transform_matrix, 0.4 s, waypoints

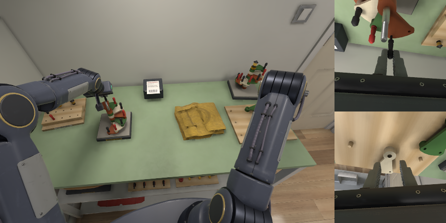R 426 -712 68, 7 -40 -92, 98 20 -1, 36. L 679 120 189, 56 -2 -83, 4 100 0, 10. Base. Head -15 49. Camera 48 -22 728, 63 -17 -76, -27 -96 0
right matrix: -0.184 0.980 0.074 0.426 0.896 0.198 -0.396 -0.712 -0.403 -0.006 -0.915 0.068; gripper: 0.036
left matrix: -0.827 0.041 0.561 0.679 0.036 0.999 -0.019 0.120 -0.561 0.004 -0.827 0.189; gripper: 0.010
base: 0.000 0.000 0.000
head: -0.269 0.859

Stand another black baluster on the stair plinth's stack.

right matrix: -0.184 0.980 0.074 0.426 0.896 0.198 -0.396 -0.711 -0.403 -0.006 -0.915 0.068
left matrix: -0.826 0.040 0.562 0.679 0.035 0.999 -0.020 0.120 -0.562 0.003 -0.827 0.178; gripper: 0.001
